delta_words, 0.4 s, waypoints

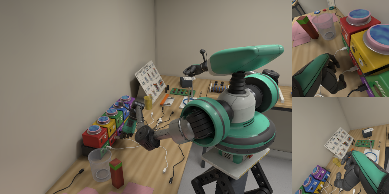R 233 534 1459, -88 47 -5, 3 16 99, 16, tips 17 25 107, 17 69 108, 7 44 74, -10 40 66, -21 39 60. L -173 831 1185, -28 89 35, 30 -26 92, 12, tips 18 -28 107, 17 -67 108, 6 -43 71, -10 -40 65, -21 -39 59. Base. Camera 895, -2 43 90, 100 4 0

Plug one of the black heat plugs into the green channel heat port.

R right 0 tipaway 0 open 1t500500500m500500500r500500500l500500500 L right 124 up 25 away 24 tipnear 1 cw 25 tipleft 5 open 4t499503500i500498500m500500503r500500500l500500500 B500500500
